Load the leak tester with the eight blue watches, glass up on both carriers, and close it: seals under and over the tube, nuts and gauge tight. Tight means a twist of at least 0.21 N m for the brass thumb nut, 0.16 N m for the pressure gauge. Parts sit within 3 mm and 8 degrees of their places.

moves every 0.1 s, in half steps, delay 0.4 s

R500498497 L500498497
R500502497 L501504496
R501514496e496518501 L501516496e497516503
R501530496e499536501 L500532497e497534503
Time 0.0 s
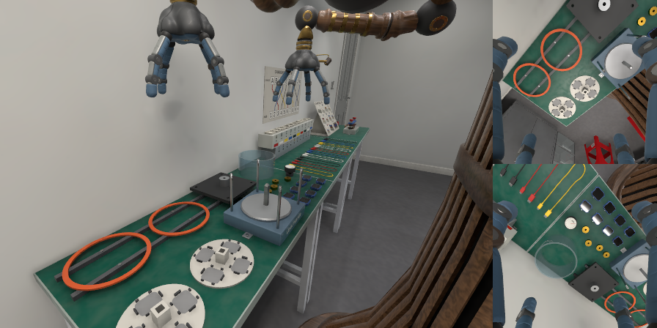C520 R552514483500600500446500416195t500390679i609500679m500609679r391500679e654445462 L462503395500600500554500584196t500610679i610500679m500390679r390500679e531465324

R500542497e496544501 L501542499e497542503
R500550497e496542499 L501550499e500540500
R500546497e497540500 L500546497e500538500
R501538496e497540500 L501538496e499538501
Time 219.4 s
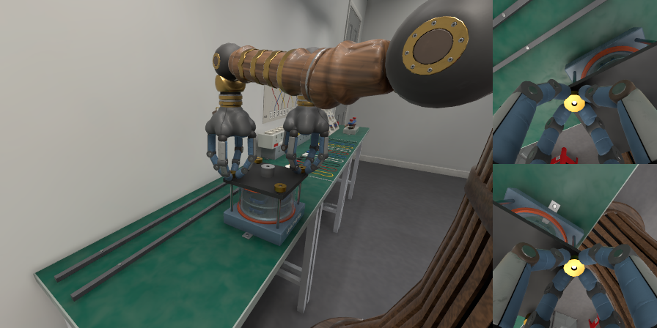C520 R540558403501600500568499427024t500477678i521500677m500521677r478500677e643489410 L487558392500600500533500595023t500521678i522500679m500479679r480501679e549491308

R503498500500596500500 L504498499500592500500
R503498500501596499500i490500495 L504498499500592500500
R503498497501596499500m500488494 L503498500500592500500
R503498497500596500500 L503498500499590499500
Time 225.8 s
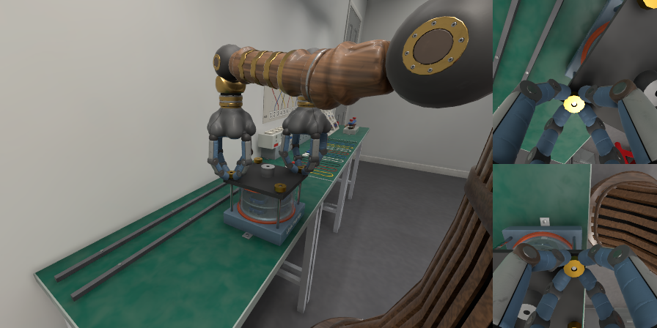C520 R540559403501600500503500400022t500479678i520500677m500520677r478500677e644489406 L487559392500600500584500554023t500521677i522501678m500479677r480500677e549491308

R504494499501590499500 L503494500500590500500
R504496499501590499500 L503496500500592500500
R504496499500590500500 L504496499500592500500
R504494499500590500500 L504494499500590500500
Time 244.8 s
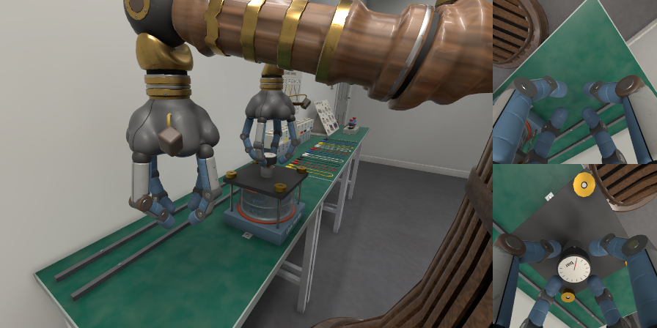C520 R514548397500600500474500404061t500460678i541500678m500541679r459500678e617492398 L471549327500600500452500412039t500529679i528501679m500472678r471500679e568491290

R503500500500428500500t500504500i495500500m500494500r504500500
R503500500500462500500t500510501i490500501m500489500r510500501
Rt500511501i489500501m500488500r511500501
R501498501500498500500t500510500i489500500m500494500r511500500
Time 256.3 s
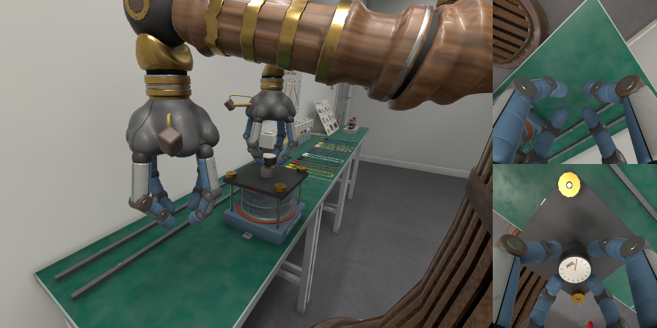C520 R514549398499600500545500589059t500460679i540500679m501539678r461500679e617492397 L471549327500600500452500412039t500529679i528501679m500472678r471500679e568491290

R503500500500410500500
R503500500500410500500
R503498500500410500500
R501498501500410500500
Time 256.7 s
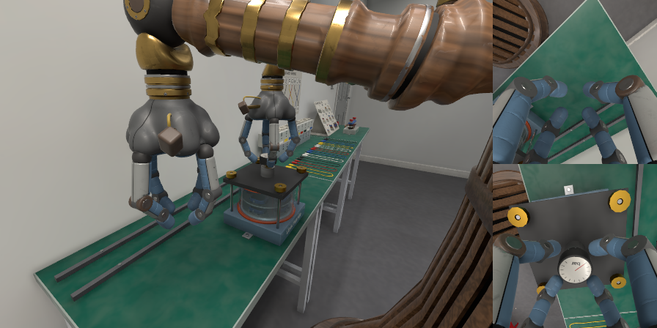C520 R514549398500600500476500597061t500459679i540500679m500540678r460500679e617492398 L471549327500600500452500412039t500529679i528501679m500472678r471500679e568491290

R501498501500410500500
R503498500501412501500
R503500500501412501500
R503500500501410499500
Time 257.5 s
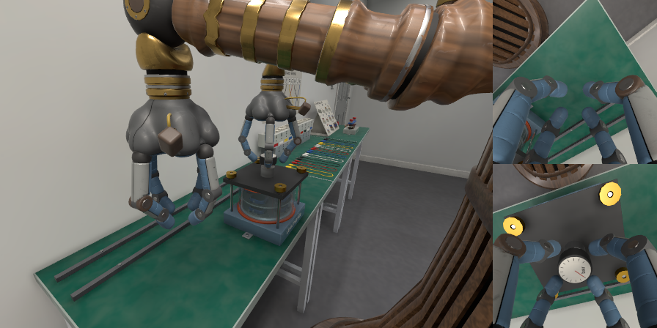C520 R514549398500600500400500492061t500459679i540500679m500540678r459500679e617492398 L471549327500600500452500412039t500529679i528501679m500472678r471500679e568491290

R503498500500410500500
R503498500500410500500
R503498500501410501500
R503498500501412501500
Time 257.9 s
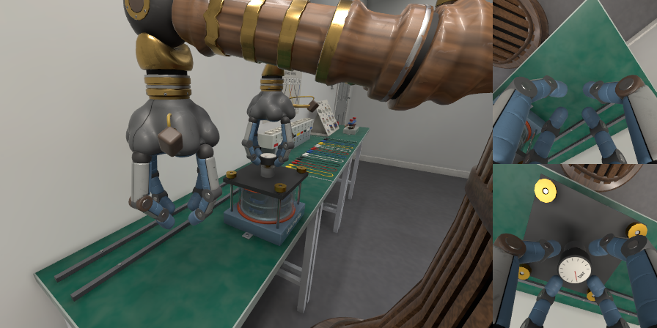C520 R514549398500600500430500429061t500459679i540500679m500540678r459500679e617492398 L471549327500600500452500412039t500529679i528501679m500472678r471500679e568491290

R503498500500412500500
R503500500500410500500
R503500500500410500500
R503498500500416500500t500503500i497500500m500498500r503500500
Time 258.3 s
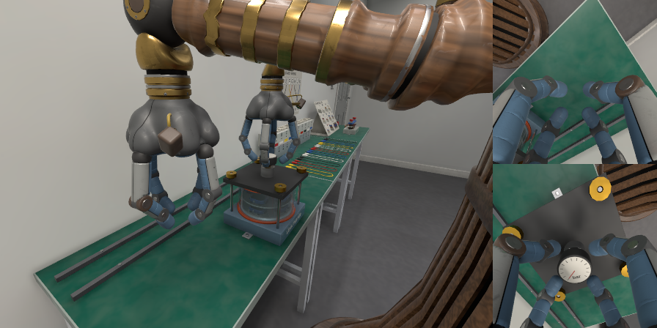C520 R514549398500600500492500400061t500459679i540500679m500540678r459500679e617492398 L471549327500600500452500412039t500529679i528501679m500472678r471500679e568491290

R501498501500446500500t500508500i492500500m500493500r508500500
R503498500501478501500t500512500i488500500m500489500r512500500
R503498500501494501500t500512500i488500500m500489500r512500500
Rt500501499i497500499m500498499r503500499
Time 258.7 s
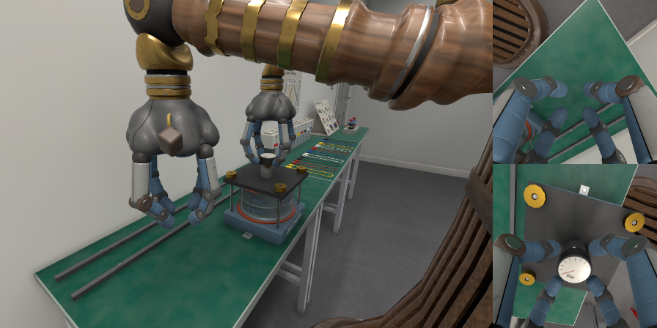C520 R514549398500600500558500418060t500460679i540500679m500540678r460500679e617492399 L471549327500600500452500412039t500529679i528501679m500472678r471500679e568491290

Rt500504496i493500495m500494496r507500495
Rt500508494i487500492m500488493r513499492
R503500500t500510495i486500493m500487494r514500493
Rt500509496m500488495
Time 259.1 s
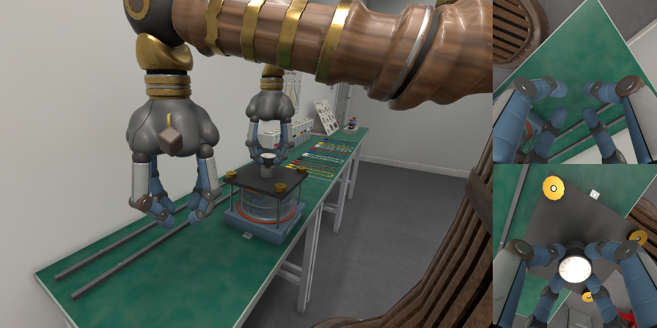C520 R514548398500600500566501425046t500468680i533500681m500533680r467500680e617492399 L471549327500600500452500412039t500529679i528501679m500472678r471500679e568491290

R503496500500520500500t500509496i486500494m500488495r514500494
R503498500500560500500m501487495
R503498500499586501500
R503496500499592501500
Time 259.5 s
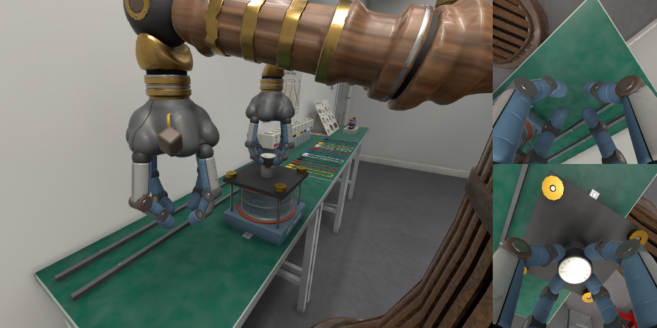C520 R514549398500600500565500424044t500468678i532500678m500532678r468500678e617492399 L471549327500600500452500412039t500529679i528501679m500472678r471500679e568491290

R503498500500592500500
R503498500500592500500
R503498500500592500500
R503498500500592500500m499487494r514499493
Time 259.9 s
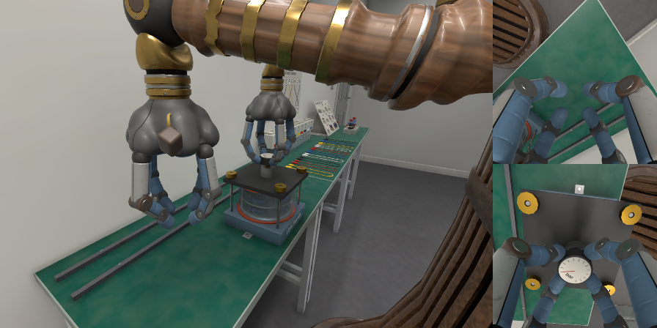C520 R514549398500600500514500401044t500468678i532499678m500532678r468500678e617492398 L471549327500600500452500412039t500529679i528501679m500472678r471500679e568491290

R503498500500592500500
R503498500499592501500
R503496500499592501500
R503496500500592500500
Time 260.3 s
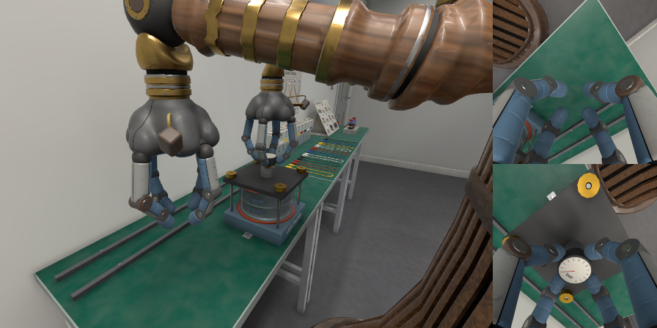C520 R514549398500600500452500412044t500468678i532499678m500532678r468501678e617492398 L471549327500600500452500412039t500529679i528501679m500472678r471500679e568491290

R503498500500592500500
R503498500500592500500
R503496500500594500500
R503496500500594500500
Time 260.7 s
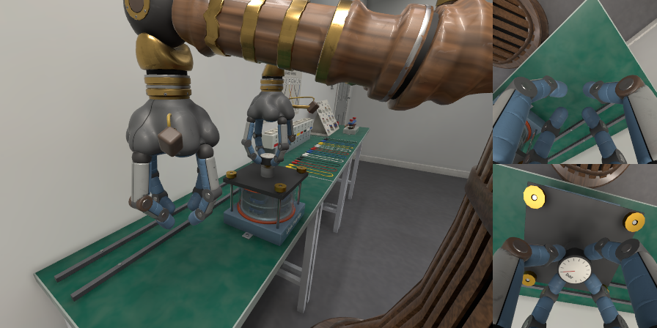C520 R514549398500600500406500465044t500468678i532499678m500532678r468500678e617492398 L471549327500600500452500412039t500529679i528501679m500472678r471500679e568491290

R503498500500592500500i485500493r514498494
R503498500501592501500
R503496500501592501500
R503498500499592501500
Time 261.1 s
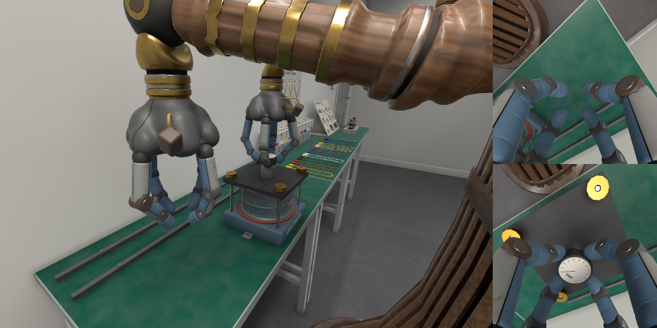C520 R514549398500600500411500545044t500468678i532499678m500532678r468500678e617492398 L471549327500600500452500412039t500529679i528501679m500472678r471500679e568491290

R503498500499592501500
R503496500500592500500
R503498500500592500500
R503498500500586500500
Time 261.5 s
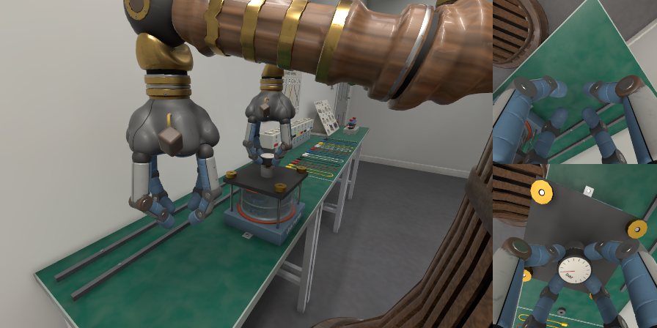C520 R514549398500600500463500593044t500468678i532499678m500532678r468500678e617492398 L471549327500600500452500412039t500529679i528501679m500472678r471500679e568491290

R503496500500574500500i486500494
R503496500500564500500
R503496500501562501500
R503496500501564501500i485503493m496487494r514496494
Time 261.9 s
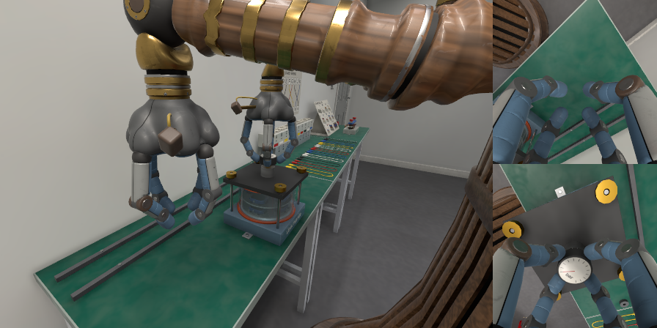C520 R514549398500600500532500595044t500468678i532499678m500532678r468500678e617492398 L471549327500600500452500412039t500529679i528501679m500472678r471500679e568491290

R503496500500564500500i485505493r513494494
R503498500500564500500
R503498500500566500500i486509494m492488494r513492494
R503498500499552501500i487510494m489488494r514488494
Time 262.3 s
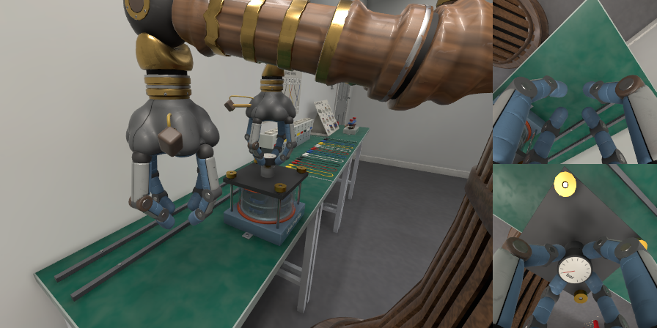C520 R514549398500600500573500568044t500468678i532496678m503532678r469502678e617492397 L471549327500600500452500412039t500529679i528501679m500472678r471500679e568491290

R503498500500526500500i487512494r514486493
hold
hold
Rt500507497i490508496m496491496r510496496
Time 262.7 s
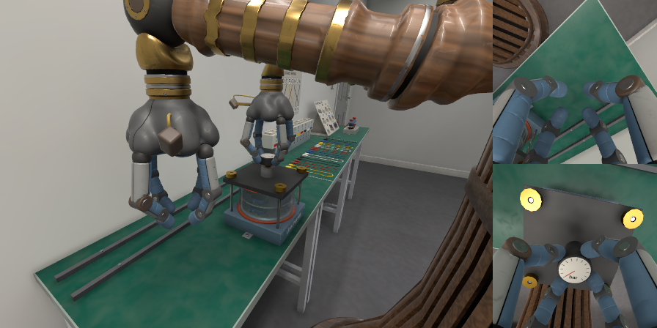C520 R514549398500600500595500530044t500468678i531496678m503532677r468503678e617492397 L471549327500600500452500412039t500529679i528501679m500472678r471500679e568491290

R503496500t500502499i496502499m498497499r504498499
Rt500499500i500499500m500501500r500501500
Rt500499500i501499500m500501500r499500500
R503496500t500498500i502500500m500501500r498500500
R503494500t500498500i502500500m500502500r498499500
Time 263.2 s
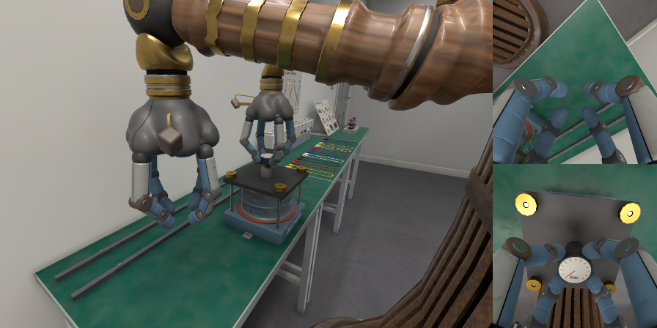C520 R514549398500600500596500528045t500468678i532497678m502532677r468501678e617492397 L471549327500600500452500412039t500529679i528501679m500472678r471500679e568491290

R503484500t500496499i503501499m500503499r497499499
R504470501t500497500i503501500m500503500r497500500
R510448507t500497500i504502500m499503500r496500500
R520434514t500496501i505503501m498505501r495499501
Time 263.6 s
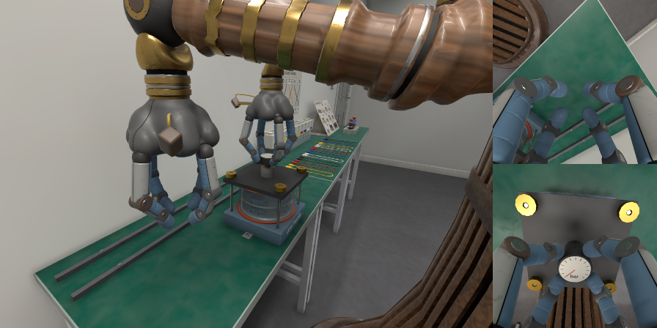C520 R514548398500600500596500527049t500465678i534496678m503534678r465501679e617492398 L471549327500600500452500412039t500529679i528501679m500472678r471500679e568491290

R538438533t500491501i510503501m498510502r490499501
R558450550500500500500t500489500i511502500m499511501r489499500
R576468566t500492500i509501500
R587484577
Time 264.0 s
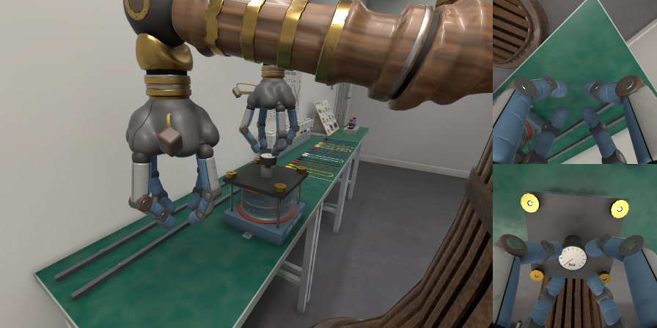C520 R515538399500600500596500527057t500461678i538498678m502538678r461501678e617492398 L471549327500600500452500412039t500529679i528501679m500472678r471500679e568491290

R590494580m499502500r498500500
R586500578
R576500568
R562500554
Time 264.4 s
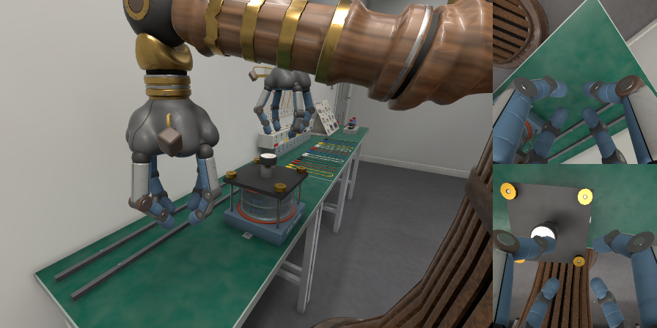C520 R530530413499600500596501527078t500451678i549500679m501548679r451500679e628492393 L471549327500600500452500412039t500529679i528501679m500472678r471500679e568491290

R542500537
R527500521
R514500509
hold
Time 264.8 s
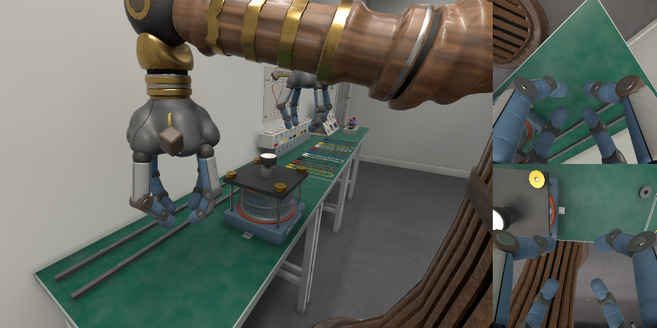C520 R547529428499600500596501527079t500450679i549500679m500549679r450500679e638490388 L471549327500600500452500412039t500529679i528501679m500472678r471500679e568491290

hold
hold
Rt500505500i495500500m500495500r505500500 L506498514500498500500
Rt500510500i489500500m500489500r510500500 L511498534
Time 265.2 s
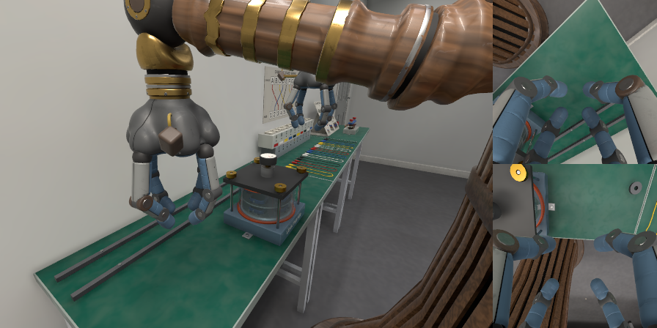C520 R550530431500600500596500527079t500450679i549500679m500549679r450500679e640490387 L471549327500600500452500412039t500529679i528501679m500472678r471500679e568491290

Rt500511500i488500500m500488500r511500500 L518496564500496500500
R501500499500498500500t500511500i488500500m500488500r511500500 L525494591500490500500
R499508490500492500500t500511500i488500500m500489500r512500500 L530494608500486500500
R493520476500482500500t500501500i497500499m500497499r503500499 L532494618500486500500
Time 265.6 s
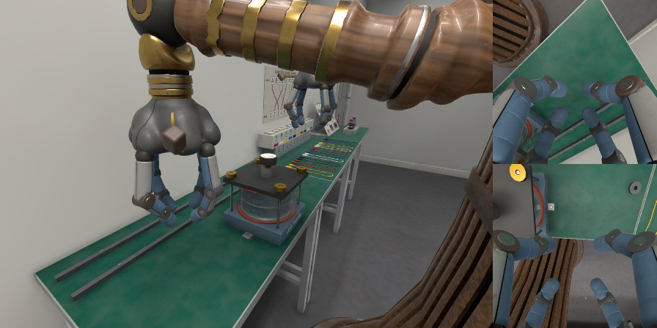C520 R550530431500600500596500527070t500455679i545500679m500545679r454500679e639490387 L472549331500600500453500412039t500529679i528501679m500472678r471500679e567491291

R486536455500456500500t500505498i492500497m500492497r508500497 L533492622500484500500
R481550438500430500500t500503500i497500500m500497500r503500500 L535492620500482500500
R478556429500414500500t500503500i497500500m500497500r503500500 L535492618501484499500
R476556428499406501500t500504499i493500498m500494498r506500498 L532496615501486499500
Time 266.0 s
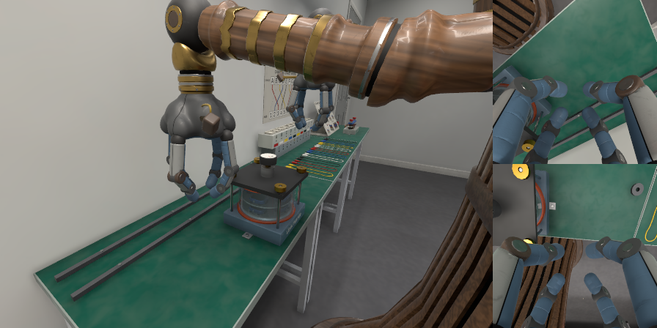C520 R549532428500600500594500534045t500468679i532500679m500532679r467500679e640490387 L477548354500600500461499408039t500529679i528501679m500472678r471500679e562492295

R478552432499416501500t500501501i500500501m500500501r501500501 L526506598503488500500
R481546440499434501500t500502499i497500499m500497499r502500499 L521518572503492500500
R488532456499458501500t500499501i503500502m500503502r497500502 L512524541
R492522472499480501500r499500501 L506524514
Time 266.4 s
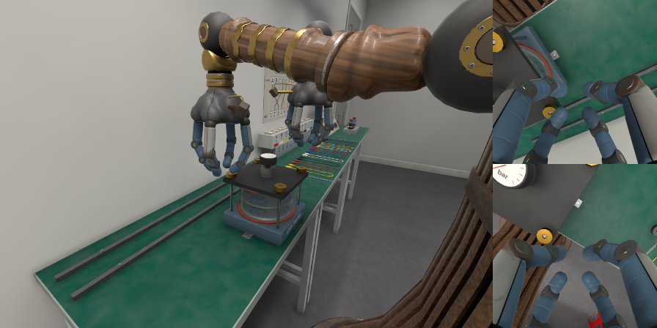C520 R544544414501600500556499583038t500471678i528500678m500528678r471500677e643489390 L484547381500600498474498403039t500529679i528500679m500472678r471500679e552492304

R497524486499492501500 L504528501
R500528494 L503532497
R501526499 L500528497
R503518500t500502500i497500500m500497500r502500500 L501520499t500498500i498499500m500502500r503500500
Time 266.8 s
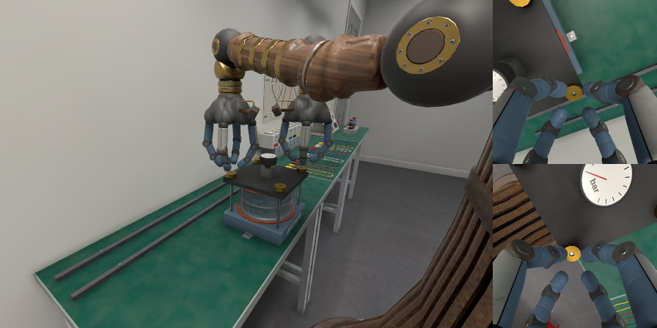C520 R540552404501600500524499597036t500472678i527500678m500528678r472500678e643489392 L487551392500600499477498403039t500529679i528501679m500472678r471500679e548491309

R503512500t500508500i492500500m500492500r508500500 L501510499t500492500i492499500m500507500r509500500
Rt500512500i489500500m500488500r512500500 L501504499t500489500i488500500m500511500r512500500
Rt500502500i497500499m500497499r503500499 Lt500498500i498500500m500501500r503500499
Rt500504497i492500496m500493496r507500496 L501502499500498500500t500497498i495500497m500505497r507500496
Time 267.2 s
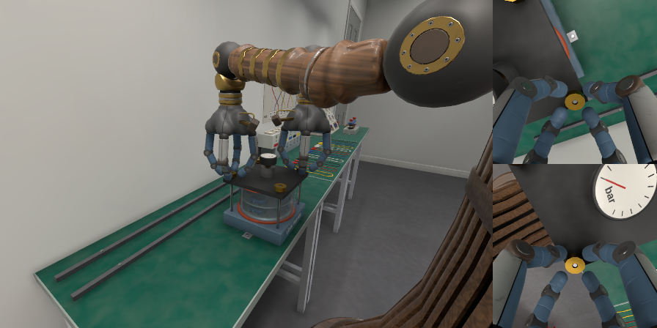C520 R540558403501600500522500598038t500471679i528500679m500529679r471500679e643489392 L487558392500600499477499403038t500529679i528500679m500472678r471500679e548491308

Rt500507494i487500492m500487492r511500492 Lt500493495i490500493m500510494r512500492
Rm500488493r511500494 Lt500491495i487500493m500513494r515501492
Rt500508496i487500493 Lm499511494r515501492
hold
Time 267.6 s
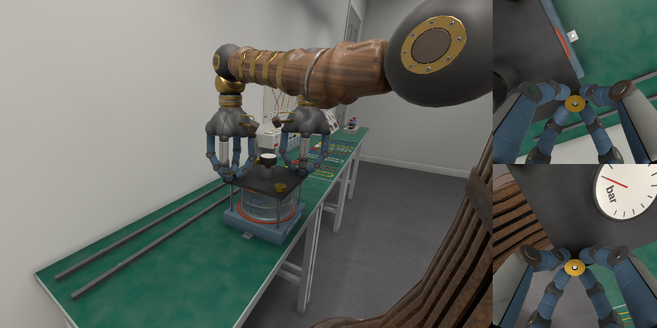C520 R540559403500600500522500598025t500477679i522500679m500522679r478500678e643489392 L487559392500600500478500402027t500523679i522500679m500477678r477500679e548491308

R501498499500502500500t500510495i484500492m501486493r513500493 L503500497500502500500t500491495i484500492m499513493r518501490
R501498499500516500500t500515492i477500487m501479488r521500488 L503500497500516500500t500486492i478500487m499520488r525501485
R501498499500530500500i476499486m501478487 L501500499500530500500t500485491i477500486m499521487r526501484
R501498499500540500500i476500486m500478487r522499488 L501498499500540500500i477501487
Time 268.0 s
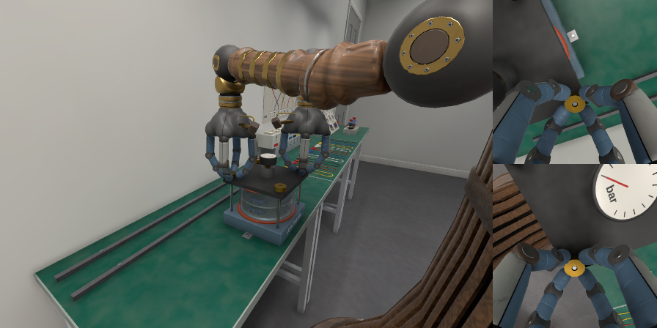C520 R540559403500600500522500597023t500478678i521500678m500521678r479500677e643489391 L487559392500600500478499402024t500522678i522500678m500479677r478500679e548491308

R501498499500548500500t500515492i476502486m498478487r521498488 L501498499500546500500i478503487m502520488r526499484
R501498499500552500500t500515491m496478487r520496488 L500498500500550500500t500486492i480505488m504520488r526497484
R501498499500552500500i476506485m494478487r519494488 L500498500500552497500m507520488r526495484
R501498501501552499500i476508485m491478487r519491488 L500496500500552497500i481509489m509520489r525493485
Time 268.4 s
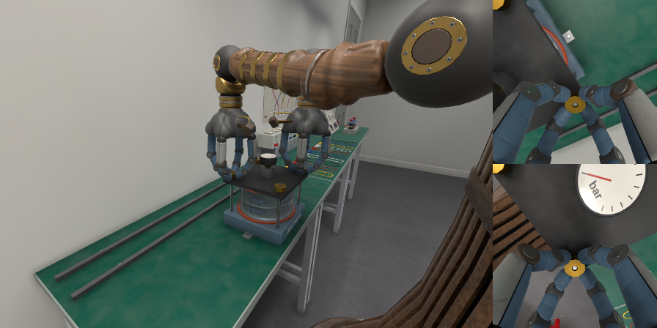C520 R540559403500600500542500591022t500479677i521497678m503520677r480502677e643489390 L488559392499600500458499409022t500521677i520497677m497480677r478503679e549492308

R501498501501548499500i476511485m488478487r518488489 L500496500500548500500i481512489m511520489r525490485
R503498500500530500500i478513487r519485489 L503496500500530500500i481515489m513520489r524488485
Ri480515488m486480488r521482488 Li479518488m514519489r522486486
Rt501515492i480517488m485480488r521480488 Li479520487m515518489r522484486
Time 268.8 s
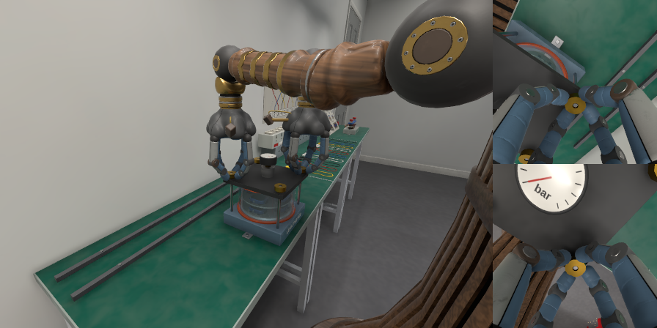C520 R540559403500600500573500568021t500479677i520493677m507520677r481508676e643489387 L487559392500600500427500432022t500521677i519492676m493480676r479507678e548491308

Rt501515492i481518488m484480488r521479487 L503498497t499485492i478522486r522483486
Rt501511494i484511491m492484491r518487490 Lt499489494i482513490m507515492r518491490
Rt500504498i495504497m496495497r506496497 L504496496t500496498i494504497m504505498r506496497
R503496497t500499500i501500500m500501500r499500500 Lt500501500i501500500m500499500r499500500
Rt500499500 L503496497t500501500m501499500r499500500
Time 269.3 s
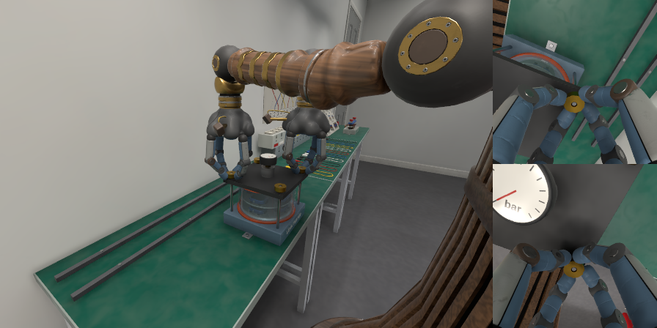C520 R540559404500600499581500559020t500479677i518492676m507519677r480509677e642489386 L487559392500600499419500441021t500521677i520491677m493481676r481507677e548491308

R504496499t500498500i501501500m499502500r498499500 L503496497500502500500t500502500i502501500m501498500r498500500
R504496499i502501500m499502500r498499500 L503496497i502501500m501498500r498499500
R503494497t500497499i503501499m499503500r496499500 L503494497t500503499i504501500m501497499r496499499
R501482499t500497499m499503500 L501480499i503500500m501497499
R503466503t500498500i502501499r498500500 L500464497
R511444514i503503500m498503500r498498500 L496444482t500501501i502502501m502497501r497498501
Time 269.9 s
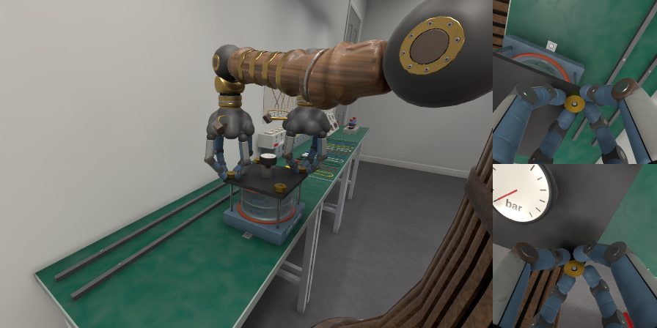C520 R540559403500600500582500558026t500476678i521491677m508521677r478509677e643489386 L487559392500600500418500442026t500524678i522491677m492478677r478508678e549491308

R522428531t500499501i504505502m496503501r498495501 L490428459t500502501i503505501m504497502r496496501
R539428557t500498501i504506502m495504501r497494501 L482430428t500502501i504506501m505496502r496495501
R553438577i504505502m496503501r498495501 L474438405t500502501i503505501m504497502r497495501
R553452577m497502501r498497501 L475452404i502504501m503498501
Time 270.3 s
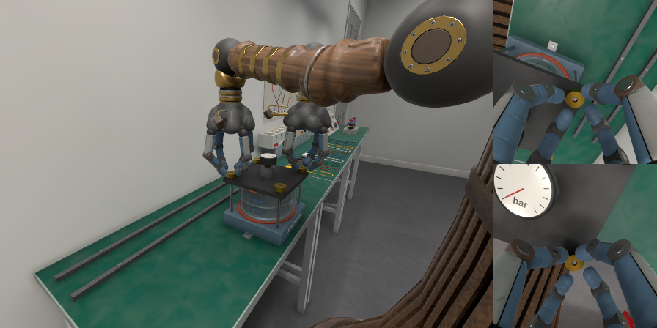C520 R540553404500600500582500558032t500473677i523492676m507524677r474508677e643489386 L487553391500600500418500442032t500526677i525491677m493475676r475507677e549492307

R546464567r499498501 L476464416
R531476548 L482476442m501499500
R518486530i501501500 L490486465
R508492514r500499500 L497494483
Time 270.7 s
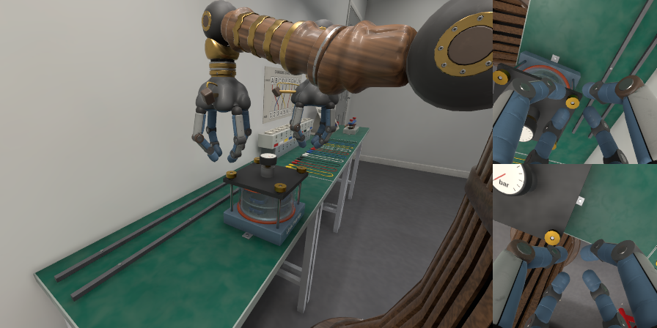C520 R550538418499600499582501558037t500472678i528499678m502528678r472502678e647488384 L482538375500600501418500442038t500529678i529498678m498472678r471501678e554492301

hold
hold
L501498499
hold
